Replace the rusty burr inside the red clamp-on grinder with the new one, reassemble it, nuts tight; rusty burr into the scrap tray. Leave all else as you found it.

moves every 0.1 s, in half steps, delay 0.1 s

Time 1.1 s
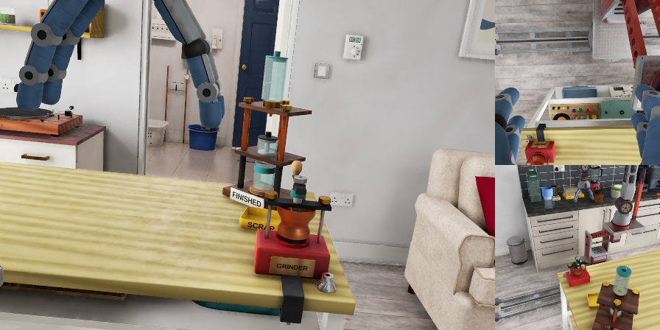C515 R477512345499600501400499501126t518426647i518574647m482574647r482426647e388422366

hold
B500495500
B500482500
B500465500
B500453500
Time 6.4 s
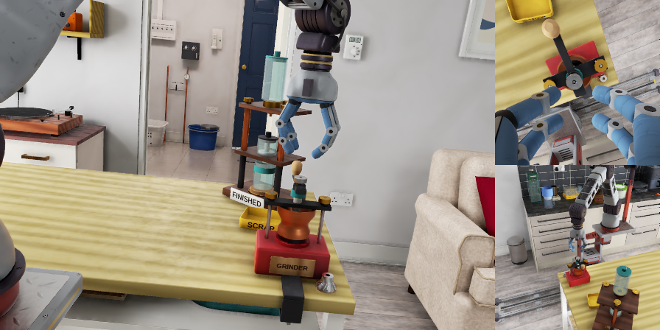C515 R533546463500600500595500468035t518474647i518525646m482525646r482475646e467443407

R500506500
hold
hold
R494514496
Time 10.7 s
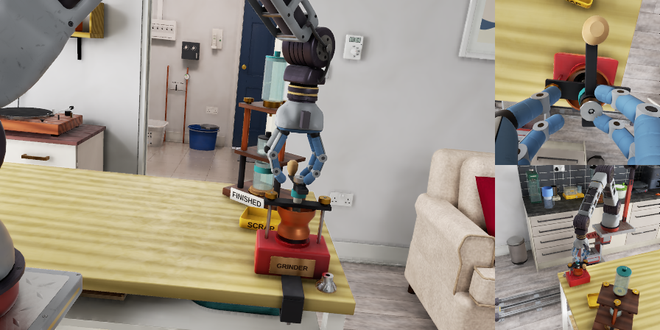C515 R530560469500600499599500512036t519474647i518526647m482529647r482476647e470449414

R547498477
R538500440
R522500420
R499500420r500508499
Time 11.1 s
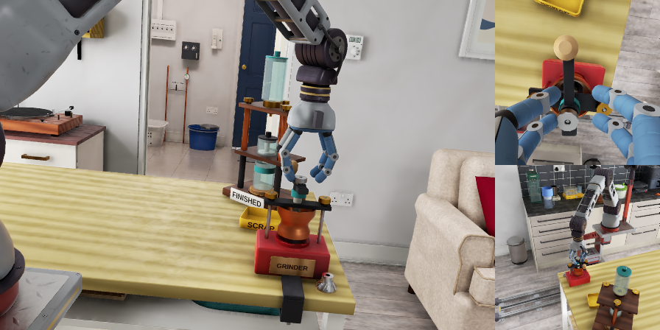C515 R537560467500600500599500514035t519474647i518525647m482525647r482470647e474450412

R474502439t499504499r500503500
R461502480t499506499
R453500523
R464498560t500501500
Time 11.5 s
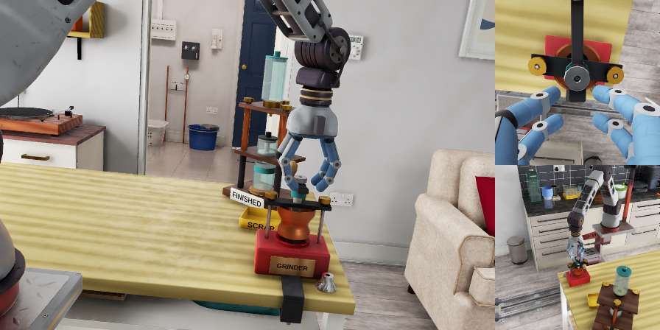C515 R532560459500600500599500514035t518475647i518525647m482525647r482475647e470445409

R478500580t500499500i500496499
R501502580t500499500i500490498
R524498561
R538502523i500499500m500492499
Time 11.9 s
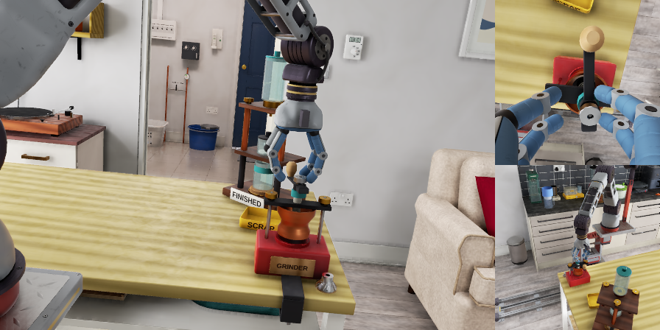C515 R530560473500600500599500514035t518474647i518526647m482529648r482475647e471451417

R547500477m500497499
R538500440m500499499
R522500420
R499500422m500501500r500508499
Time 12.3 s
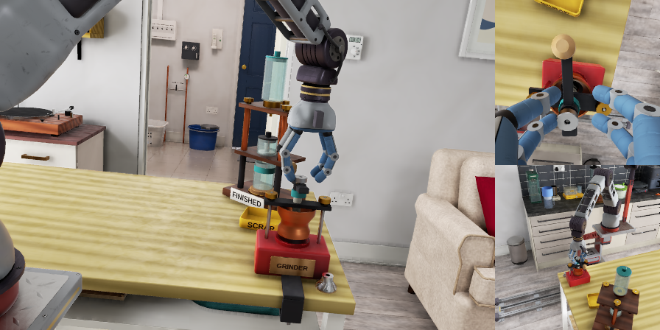C515 R537560470500600500599500514035t518474647i518525647m482525646r482468648e474452415

R474500439r500503499
R460500478t499506499
R452500521
R464500560t500501500r500499500
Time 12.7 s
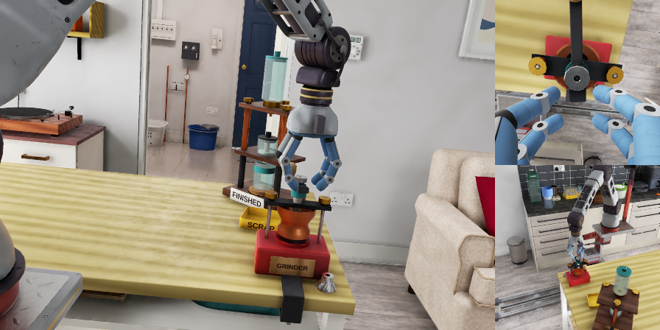C515 R532560459500600500599500514035t518474647i518526647m482525646r482475646e469445408

R479500582i500496499
R501504580i500490498
R525500563
R538502523i500499500m500492499
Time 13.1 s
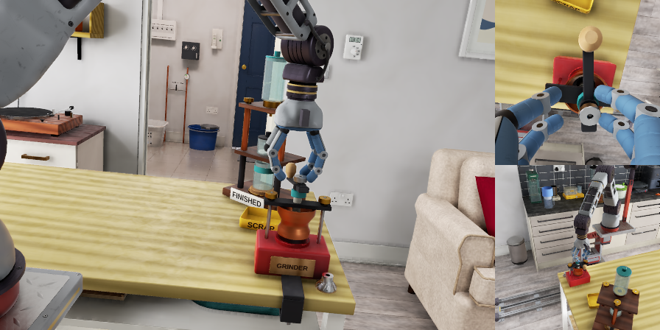C515 R530560473500600500599500514035t518475647i518526647m482530647r482475646e471451417

R547498477m500497500
R538498440m500499500
R520500420
R497500420r500508499
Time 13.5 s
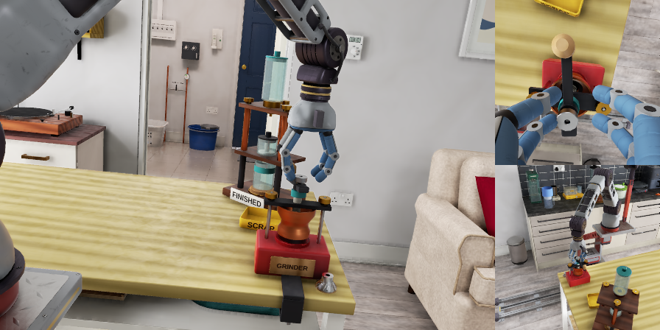C515 R537559467500600500599500514034t518475647i518525647m482525647r482470647e474450412

R476502439
R463502479t499505499r500501500
R453500523
R462498560
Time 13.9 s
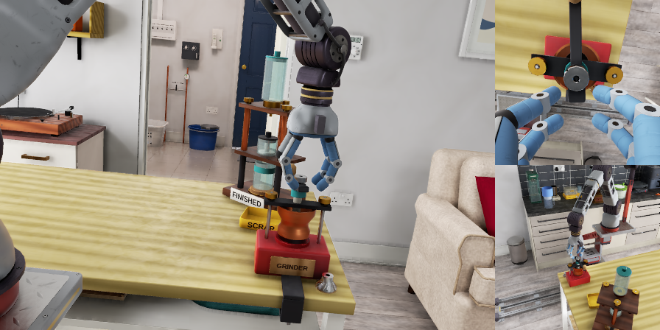C515 R534560458500600500599500514035t518475647i518525647m482525647r482475646e471446408

R478500580t500499500
R501502578i500490498
R524498561
R538502523i500499500m500492499
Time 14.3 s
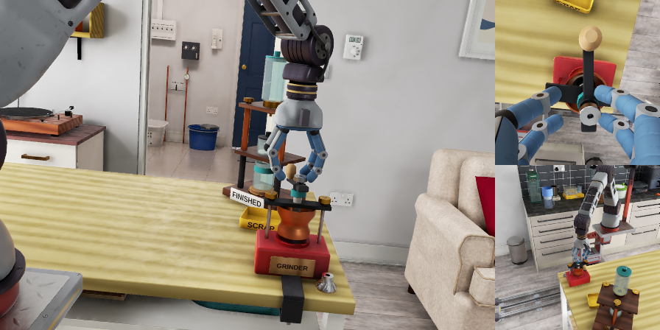C515 R530559471500600500599500513036t518474647i518526647m482532648r482475646e470449415

R548500479m500497499
R538500442m500499500
R522500420
R499500420r500508499
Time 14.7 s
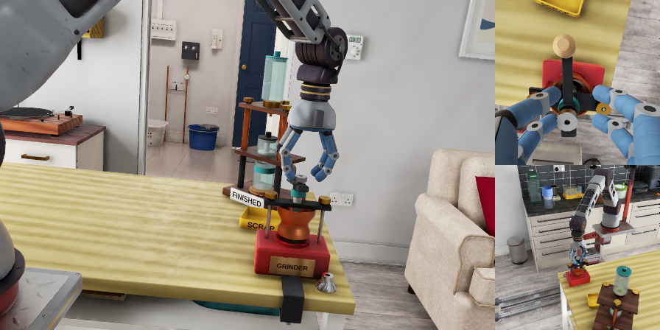C515 R537559467500600500599500514035t518474647i518525647m482525646r482469647e474450412

R474500439t499504499
R461502480t499506499r500501500
R452500521
R464500560
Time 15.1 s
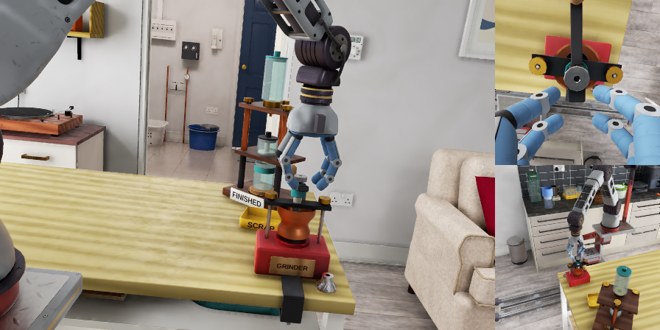C515 R532559459500600500599500514035t518475647i518526647m482525647r482475647e469445408

R478500580t500499500
R501502580t500499500i500490498
R524498561
R538502523i500499500m500492499
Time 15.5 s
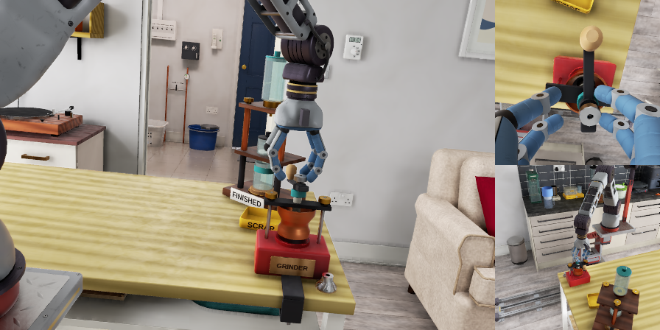C515 R530559473500600500599500514035t518474647i518526647m482530647r482475647e471451417

R547498477m500497499
R538500440m500499500
R522500424
R495500438m500501500r500508499
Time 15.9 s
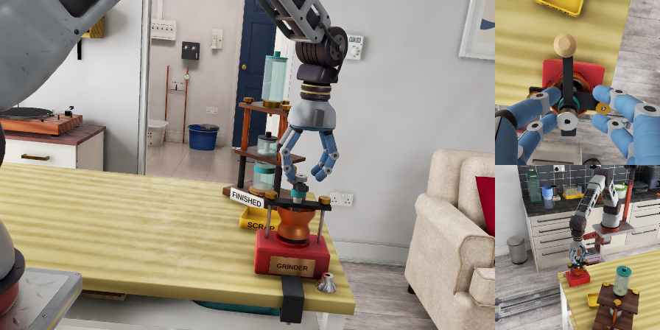C515 R537559467500600500599500514035t518474647i518526647m482525647r482470647e474450412

R474500465
R478502487t499506499r500501500
R489500498
Rt500501500
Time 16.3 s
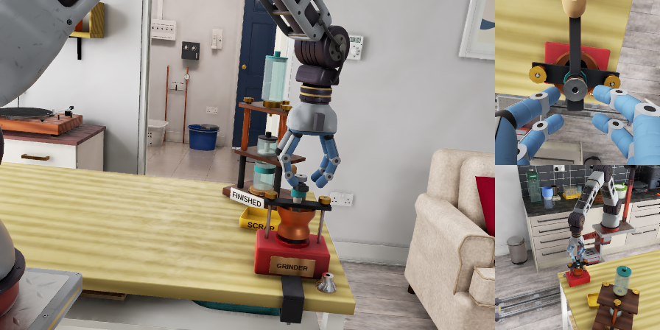C515 R534559461500600500599500514035t518474646i518526647m482525647r482475647e471447409

hold
R500500500
hold
R491500499
R475500501
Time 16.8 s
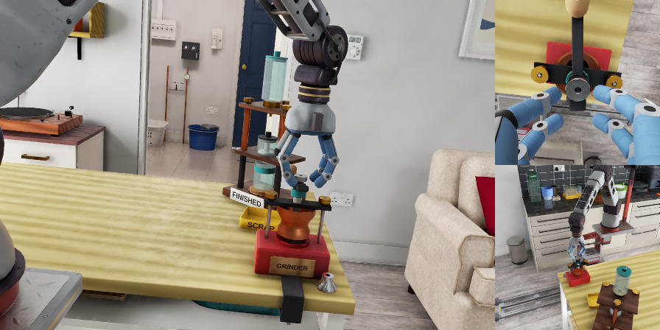C515 R534559461500600500599500514035t518475647i518526647m482526647r482475647e471447409

R467500520
R472500557
R489502576i500491498
R514500569i500492498
